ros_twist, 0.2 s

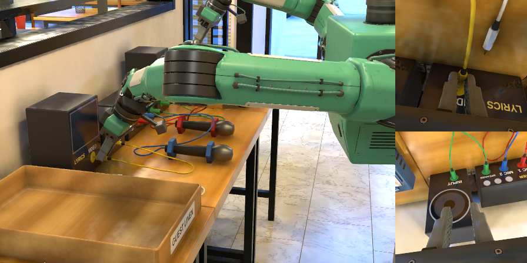R 499 -487 254, 48 -10 -87, 21 98 1, 25. L 705 -1 50, 50 -11 -86, 21 98 0, 10. Base. Camera 397 1293 541, 5 -95 -31, -100 -5 0

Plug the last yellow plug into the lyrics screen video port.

right_twist: {linear: {x: 0.000, y: 0.000, z: 0.000}, angular: {x: 0.00, y: 0.00, z: 0.00}}
right_gripper: {position: 0.025}
left_twist: {linear: {x: 0.003, y: 0.001, z: -0.002}, angular: {x: 0.00, y: 0.00, z: 0.00}}
left_gripper: {position: 0.000}
cmd_vel: {linear: {x: 0.000, y: 0.000}, angular: {z: 0.00}}
